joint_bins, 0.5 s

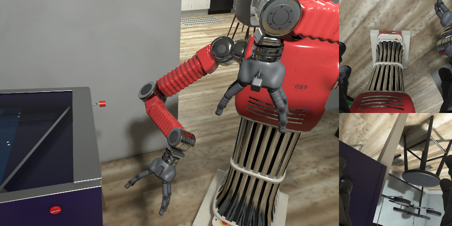R joints 37 50 -49 117 -164 86 141, 553 -321 747, 59 -27 -76, 9 96 -27, 126, tips 19 -74 147, 18 74 147, -18 74 147, -18 -74 147. L joints 131 5 -93 76 -57 98 -18, 468 -55 1134, 0 0 -100, 0 -100 0, 126, tips 18 74 147, 18 -74 147, -18 -74 147, -18 74 147. Torso joints 346. Camera 983 -19 1483, -72 -36 -59, -45 89 0

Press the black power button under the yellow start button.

done
